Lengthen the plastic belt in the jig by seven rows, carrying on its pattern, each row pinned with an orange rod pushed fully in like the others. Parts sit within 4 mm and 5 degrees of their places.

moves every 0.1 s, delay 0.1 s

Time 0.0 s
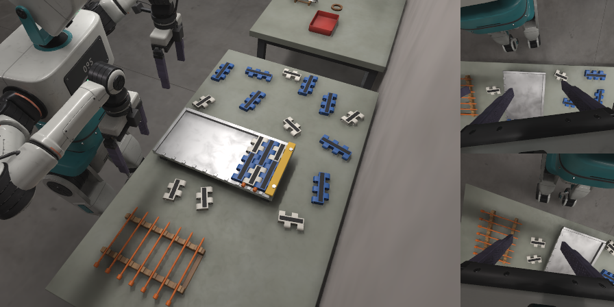C554 R434691392500600500525500597128e397635327 L456680463500600500525500597128e455627536

hold
B500500502
B501500509
B502500518
B504500527
B505500535
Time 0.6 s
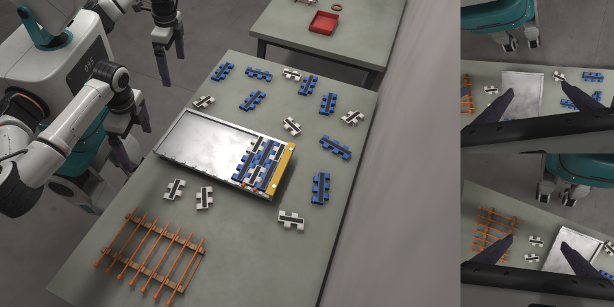C554 R437691394500600500522500598128e400635328 L456680466500600500521500598128e453627539

L500500501 B505500543
R501500501 B506500550
B507501557
B508501563
B508501568
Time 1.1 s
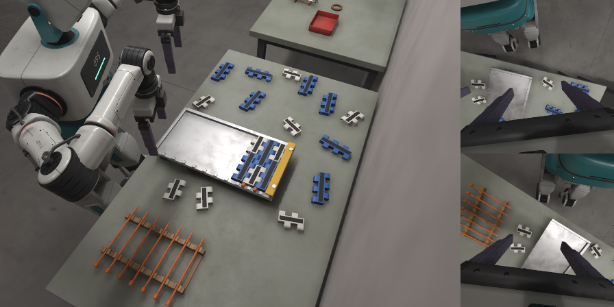C554 R450691409500600500503500600128e425635336 L455680483500600500503500600128e439627553

B509500572
B509500576
B510501579
L500500501 B510501580
B510501580
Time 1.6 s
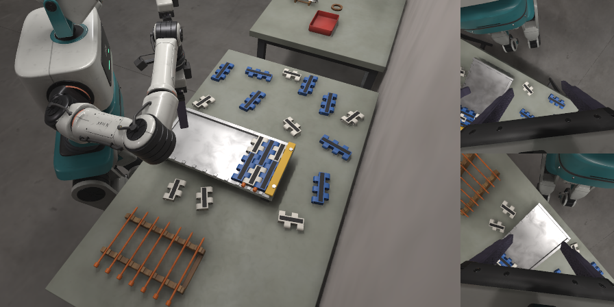C554 R465691438500600500471500596128e467635364 L446680510500600500471500596128e406627572

B509501579
B509501578
B509500576
B509500572
B509500568
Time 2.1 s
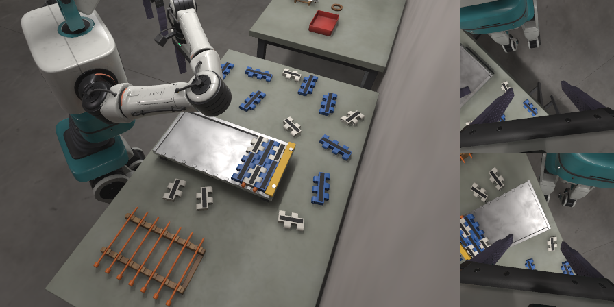C554 R469691468500600500444500583128e493635397 L430680531500600500444500583128e374627579

B508501563
B507501557
B506500549
L500500499 B505500542
B504500535
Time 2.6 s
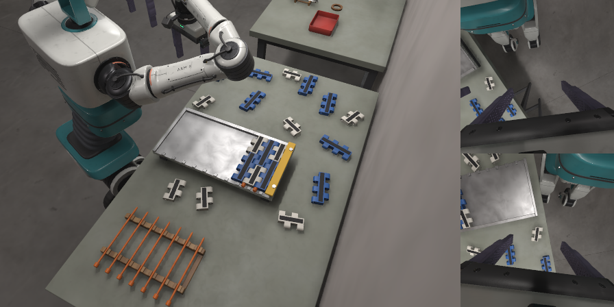C554 R468691489500600500428500569128e506635425 L416680543500600500428500569128e351627578

R500500499 B503500526
L501500500 B502500517
B501500509
B501500501
B501500492
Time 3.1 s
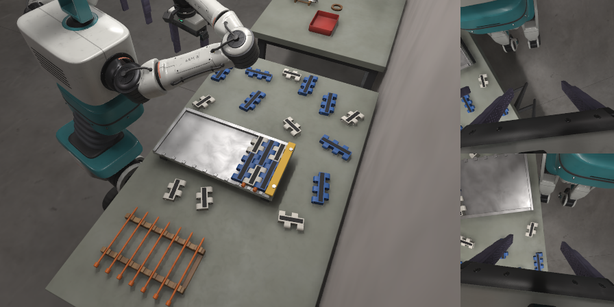C554 R466691495500600500424500565128e508635433 L412680546500600500424500565128e345627577

B502500484
B502500476
R501500499 B503500469
L501500499 B504500462
B505500456
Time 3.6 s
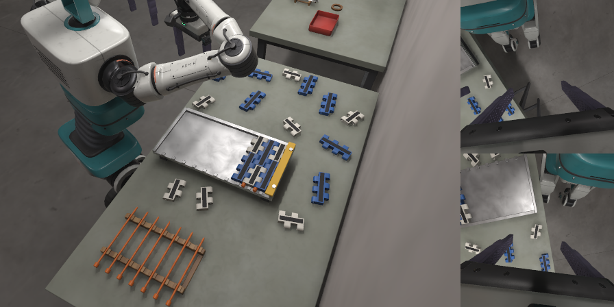C554 R470691488500600500430500571128e507635425 L420680543500600500430500571128e355627580

B506500449
B506500443
B506499438
B507499434
R500500499 B508499429
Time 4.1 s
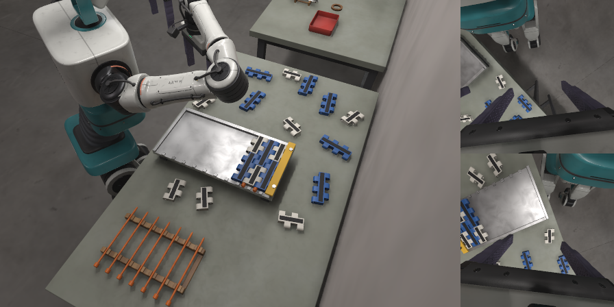C554 R477691470500600500447500585128e500635402 L440680535500600500447500585128e383627585

B508500425
B508500423
B508499421
B508499419
B509499418
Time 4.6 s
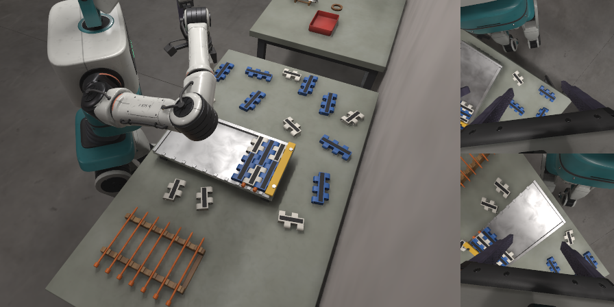C554 R480691445500600500474500597128e482635373 L464680517500600500474500597128e422627582

B509500419
B508500420
L500500500 B508499421
B508499423
B508499427
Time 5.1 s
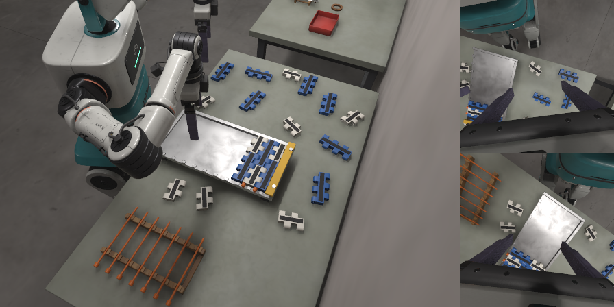C554 R474691418500600500505500600128e454635349 L482680492500600500505500600128e462627566

B507500431
B507500435
B506500439
B506500445
B505500451
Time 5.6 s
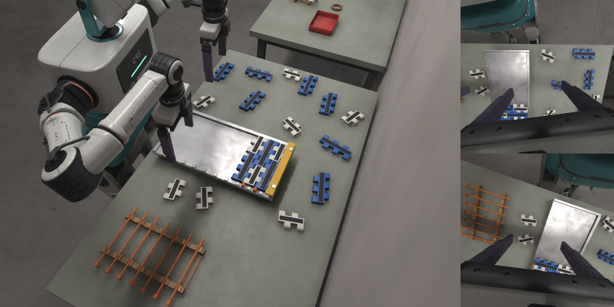C554 R464691398500600500530500595128e426635336 L490680468500600500530500595128e491627544

B505499458
B504499465
B503500472
R501500501 L500500501 B502500479
B501500487
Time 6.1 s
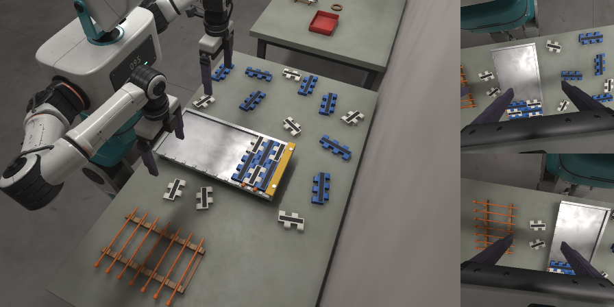C554 R457691388500600500543500590128e409635332 L492680454500600500543500590128e504627527

L500500501 B501500494
B507500499
B517500501
B522500501
B516500501
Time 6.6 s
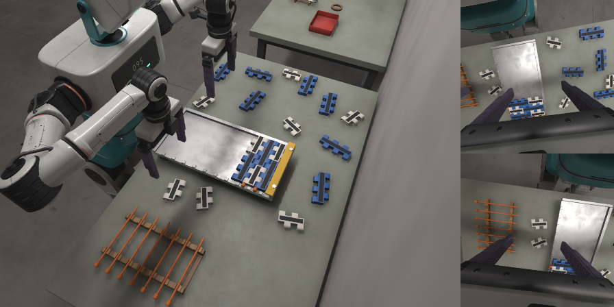C554 R460691386500600500544500590128e409635330 L496680451500600500544500590128e509627523

hold
hold
hold
hold
hold
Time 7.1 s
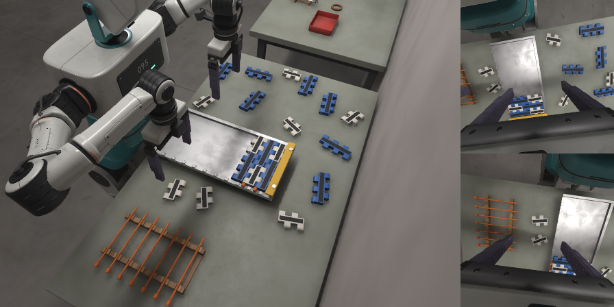C554 R463691384500600500544500590128e413635329 L498680449500600500544500590128e512627522

hold
hold
L501500499
L503501496499500499500
L506502491497499498500
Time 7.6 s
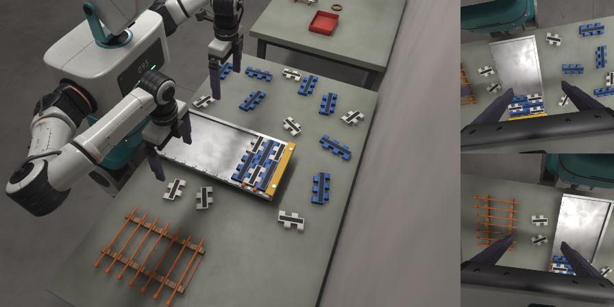C554 R463691384500600500544500590128e413635329 L499680449500600500544500590128e512627522

L510503484495498497500
L516504478494498496500e501500495
L521505473492498495500e501500495
L525504468490497493500e501500494
L530503462488497491500e502501493
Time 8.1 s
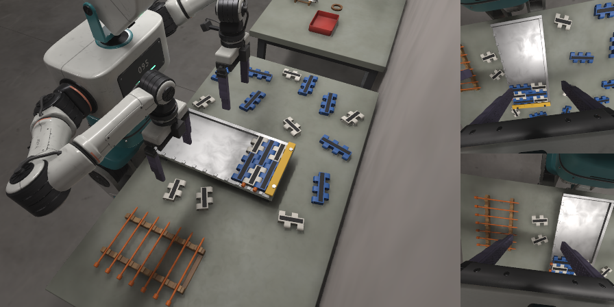C554 R463691384500600500544500590128e413635329 L507682438508599489541507591128e513628519

L535502458486498490500e502502491
L540500455485499488500e502502491
L545498453485500486500e503504489
L547494451484502483500e502502488
L548490449483504481500e502503488
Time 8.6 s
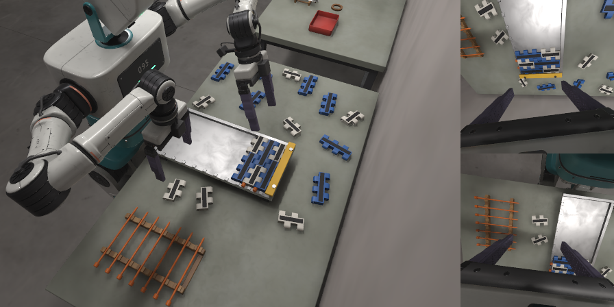C554 R463691384500600500544500590128e413635329 L529682414529589465543521588128e514629513

L547486449483506480500e503506487
L544484449484508478500e502505485
L539481449486511476500e501503484
L530479450487514474500e502506484
L521480451489517473500e502507484
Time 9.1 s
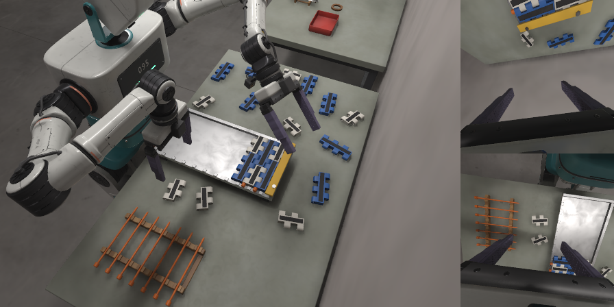C554 R463691384500600500544500590128e413635329 L553674386551559437565521573128e515631505

L509483453492521473500e501507483
L497488455496524472500e500507483
L485495459499526472500e500507483
L474503463502528472500e500507483
L466513469505529472500e499506483
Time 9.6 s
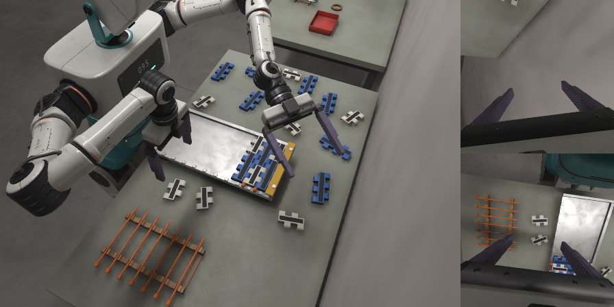C554 R463691384500600500544500590128e413635329 L553668362539528412592484536128e516633495

L461523476509529473500
L460530484513529473500
L462536493515528473500
L467541501517527474500e495500485
L475544509519525475500e494498486
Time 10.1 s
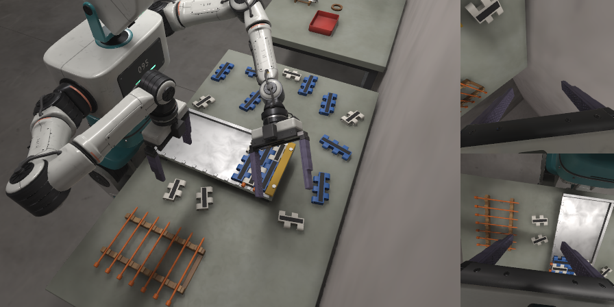C554 R463691384500600500544500590128e413635329 L532684352504539408575438477128e514634485

L485546516521522475500e493496485
L495543521522520475500e492494486
L505541526523518476500e491494486
L513536529523515477500e491494487
L520530531522513477500e492495488
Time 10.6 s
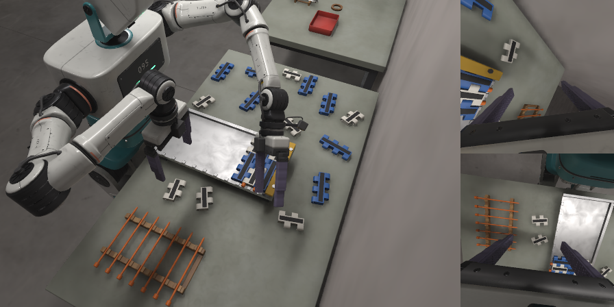C554 R463691384500600500544500590128e413635329 L528708363497574433524435428128e510633477

L527523532522511478500e492495489
L531517532521508479500e492495489
L533510530519506480500e492495490
L532504528518505481500e493497491
L532498525516503483500e493497492
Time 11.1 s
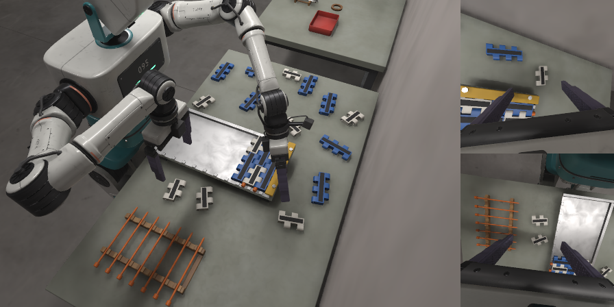C554 R463691384500600500544500590128e413635329 L544717381521591465488467406128e506630471

L529495522514502485500e494497493
L526493519512502486500e495497494
L522493516510501488500e495498495
L517493512508500491500e496499495
L513493508506500493500e497499496
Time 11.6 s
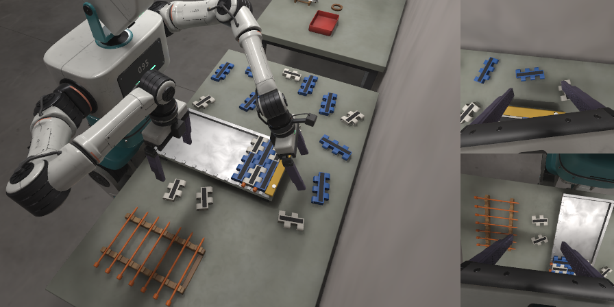C554 R463691384500600500544500590128e413635329 L558714392544589486480494402128e504629468

L508495505504500495500
L504498503
hold
hold
hold
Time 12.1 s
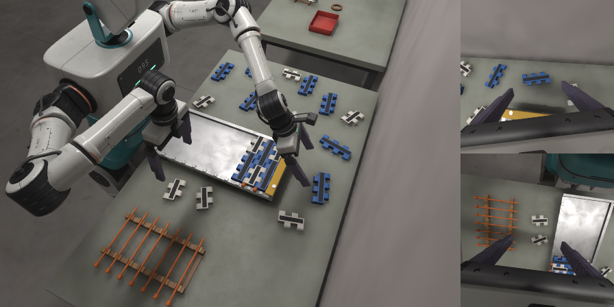C554 R463691384500600500544500590128e413635329 L561712394549587490479500402128e503629467

R502500497500506500497 L500508500500500500469e504507502
R505501495500513500491 L500518500500500500460e508515502
R508502493500519500500 L501529499500500500460e511524501
R510501491500523500482 L503534498500501500460e511528500
R511502489500528500500 L506531498500501500460e510529500
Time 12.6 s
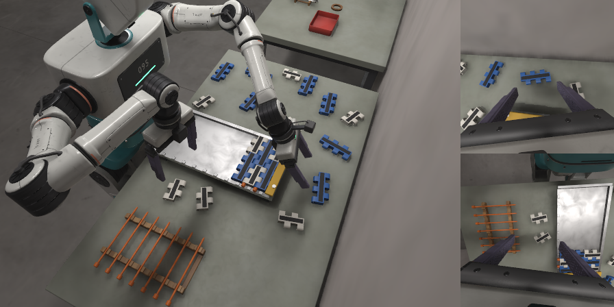C554 R465692382500600500563500577110e413635329 L561722394549587490479500402094e506635467

R512502487500533500491 L507523498499500500460e507524499
R512503486500536500500 L507516499499500500463e504517499
R512503487500537499491 L505510499500500500500
R512502487499537499500
R511502487499536500491 L500501500
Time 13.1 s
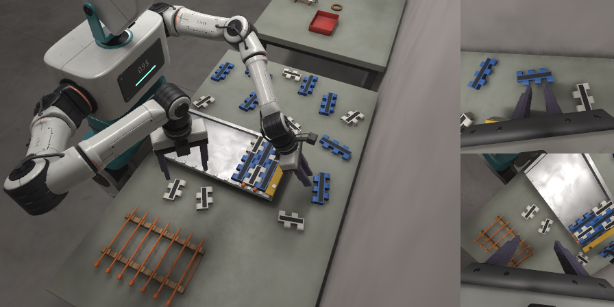C554 R472693375500600500597500522092e412634329 L565732393548587490479500402029e509647467

R510502488500536500500e499496501
R509503488500536499491e498495501
R509502488500536499500e499497501
R508503488500537500491e500498501
R507503489500537500500e500497501
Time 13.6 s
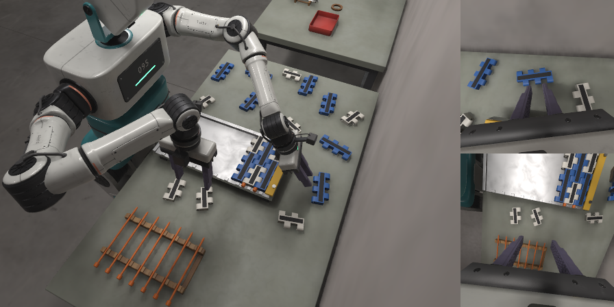C554 R477694368500600500589500454065e413632329 L565732393549587490479500402029e509647466

R507502489500536500491
R506502490499536500500
R504503490499537500491
R503503491500537499500
R502502491500536499491e496496501
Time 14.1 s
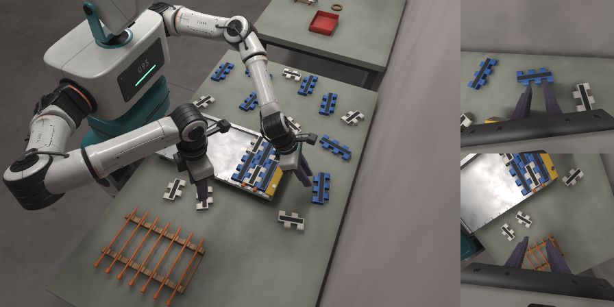C554 R480696362500600500537500407047e413631330 L565732393549587490479500402029e509647466

R502503492500535500500e496495501
R501503493500534500493
R500506493500532500500
R500509494500529500500
R500512496500521500500
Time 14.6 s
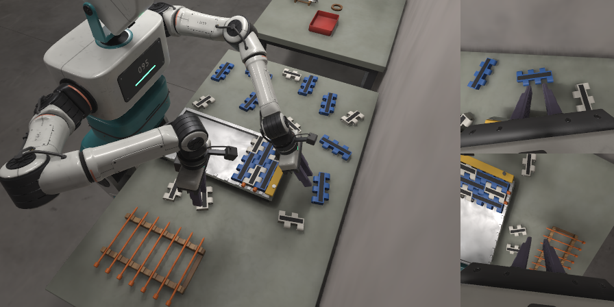C554 R481698358500600500474500404031e411630330 L565732393549587490479500402029e509647466

R500515497500512500500
R500514499500505500500
R500510500500502500497
R500505500
hold
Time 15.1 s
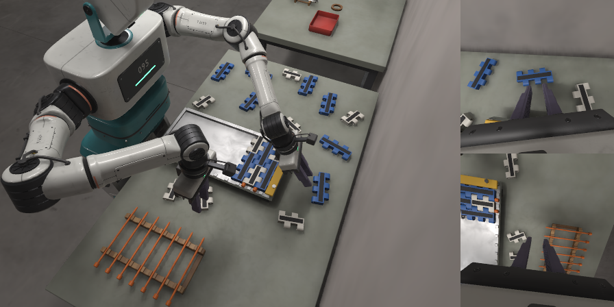C554 R481705357500600500457500410031e411632329 L565732393549587490479500402029e509647466

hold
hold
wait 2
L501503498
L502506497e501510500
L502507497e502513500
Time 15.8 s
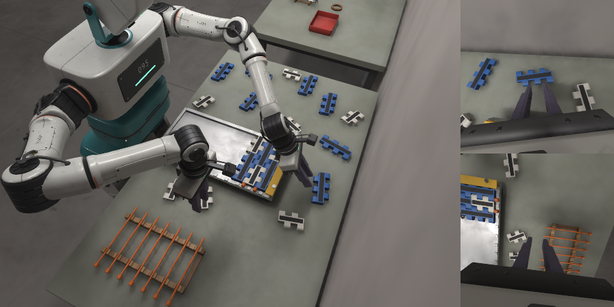C554 R481705357500600500457500409028e411632329 L565733392549587490479500402029e509647466

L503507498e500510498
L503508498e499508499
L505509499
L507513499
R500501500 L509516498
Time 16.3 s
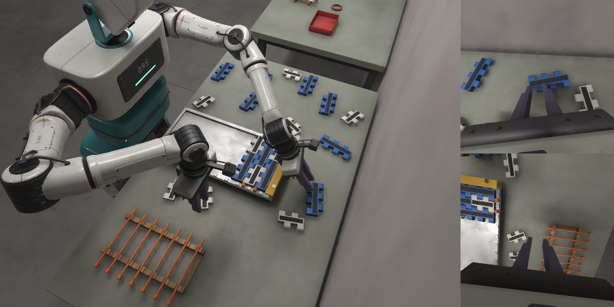C554 R481705357500600500457500409028e411632329 L567737392548587490479500402029e509653465

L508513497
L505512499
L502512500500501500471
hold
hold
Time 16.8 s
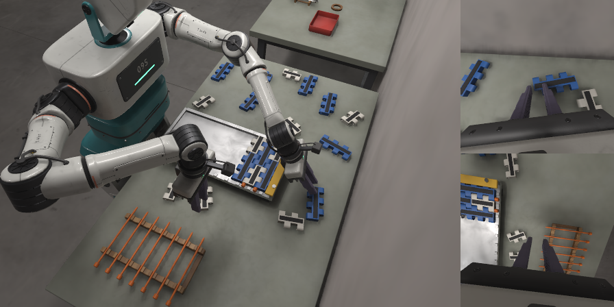C554 R481705357500600500458500409028e411632329 L570740390550586488478499402029e508658463

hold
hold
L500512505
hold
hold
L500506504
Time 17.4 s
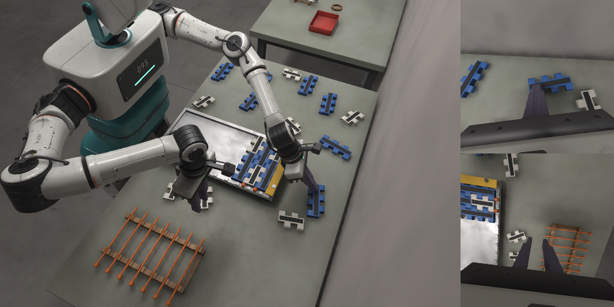C554 R481705357500600500457500409028e411632329 L570739390550586487478498402000e508658463

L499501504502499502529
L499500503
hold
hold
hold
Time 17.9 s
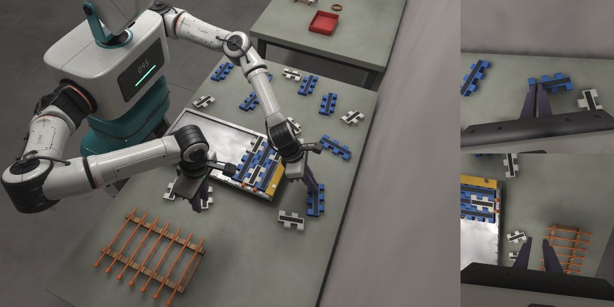C554 R481705357500600500458500409028e411632329 L570739391549587489479500402027e508657463

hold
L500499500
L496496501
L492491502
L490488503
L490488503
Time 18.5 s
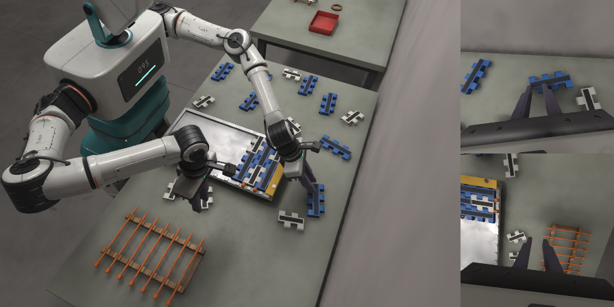C554 R481705357500600500458500409028e411632329 L568737391549587489479500402029e509653465

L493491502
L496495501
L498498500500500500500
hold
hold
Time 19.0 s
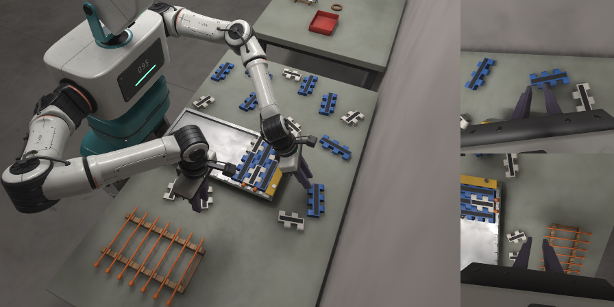C554 R481705357500600500458500409028e411632329 L565733392549587489479500402029e509650467

L497499495500499498500
L492498488499498495500
L487497481498497492500
L485497477498497491500e487507480
L486498479498497491500e489513482
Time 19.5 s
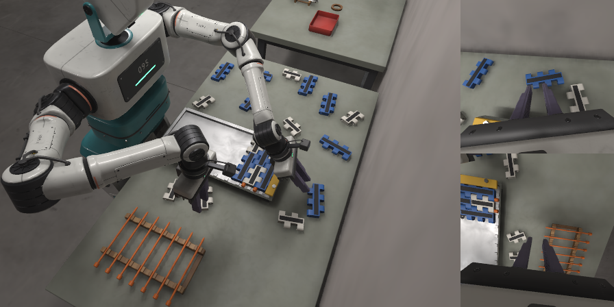C554 R481705357500600500457500409028e411632329 L562732387555583489482500402029e506650462

L491500484499497493500e490514486
L498502490499499496500e494510492
L502505497e499508497
L503504500
hold
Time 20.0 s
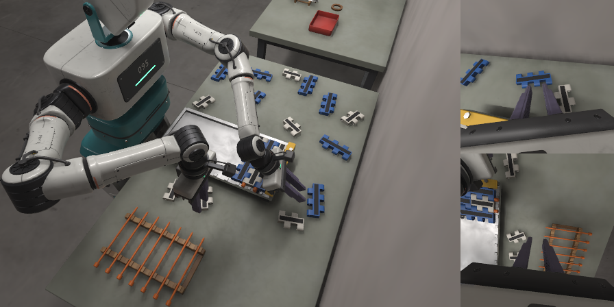C554 R481705357500600500458500409028e411633329 L558733380564577490485500401029e503656456

hold
hold
L506506499
L511512498
L513516498
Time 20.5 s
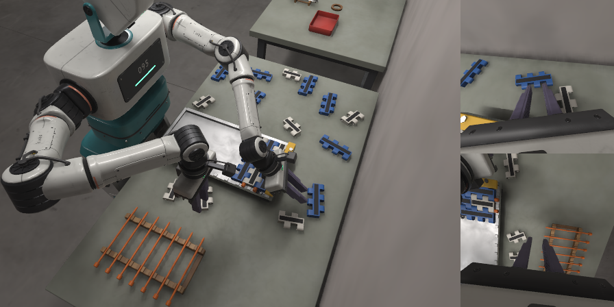C554 R481705357500600500457500409028e411633329 L560735380564577490485500401029e502657456

L513515498e496521496
L510512498e496520496
L506508499
L503504500
hold
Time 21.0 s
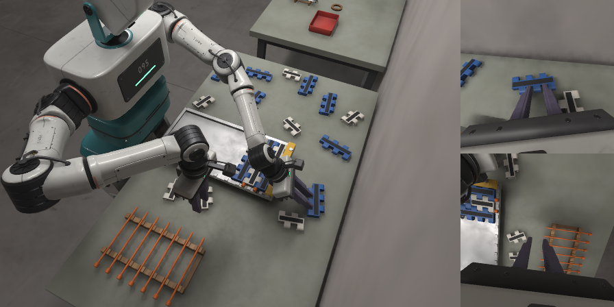C554 R481705357500600500458500409028e411632329 L566741379563577490485500401029e500666453

hold
L500500500500500500471
hold
hold
hold
hold
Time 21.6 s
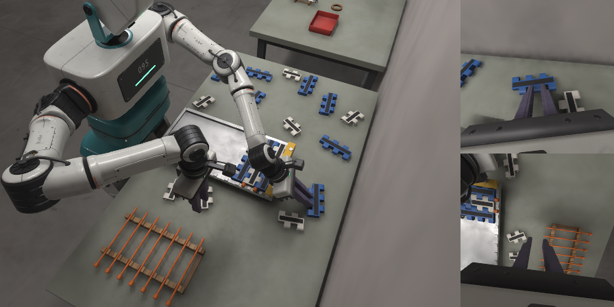C554 R481705357500600500457500409028e411632329 L566741379563577490485500401019e500667454

hold
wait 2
L500492499
L500482499
L499471502
R500499500 L495464505500501500500
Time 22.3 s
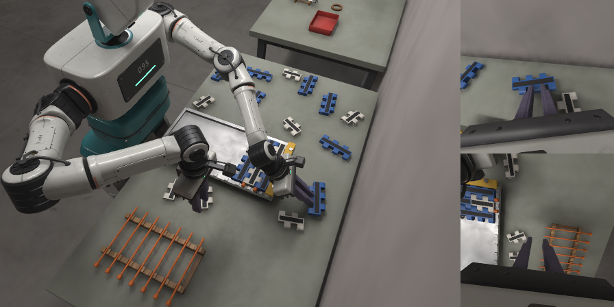C554 R481705357500600500457500409028e411632329 L566736379564577490485500401018e501664454

R503493501499499500500 L488463510500502499500
R508488502499499499506 L480466516500502499500
R520489504499497498500 L471475524500503499500
R534494505499496497511e525493512 L464486530500504499500
R543502507499495497500 L461494533500505499500
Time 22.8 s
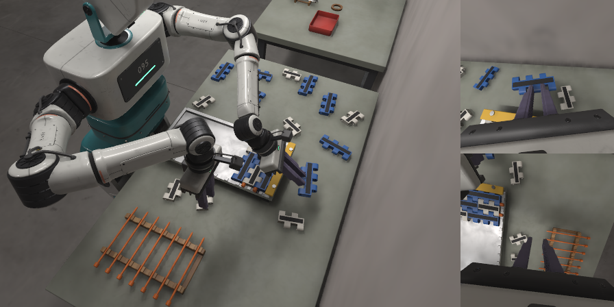C554 R487701358502600499461500408029e415631331 L554719387565575486479499402018e509646466

R547508507499494496506 L460498534501505500500e507478526
R549511507498494495500 L459499534501504499500e504481522
R549512507498494495505 L458500533501504499500e503485519
R549513508499494495500 L459500534500505499500e502488517
R549514508499494495504 L459499534500505499500e501489515
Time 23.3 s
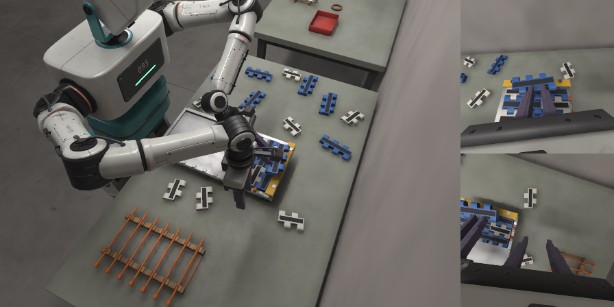C554 R513706363509600498471500404049e434632341 L532717405565573479470499405018e513635481

R545517507498495495500 L459499534501505499500e499491510
R539521506498495495500 L459500533501504499500e498493504
R530525504499496496500 L461501531500504499500e498495501
R523528502499497497500 L465504529500504499500e498497497
R516530501 L472509523500503499500
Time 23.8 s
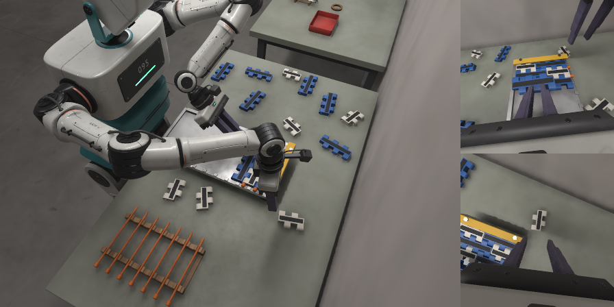C554 R534717366515599497480500402053e450641352 L509717423564571472461499408018e512630486

R510529501500499498503 L480512516500502499500
R505526500 L489513508501501500500
R502522499 L496511502
R502517499 L499507500
R502511500
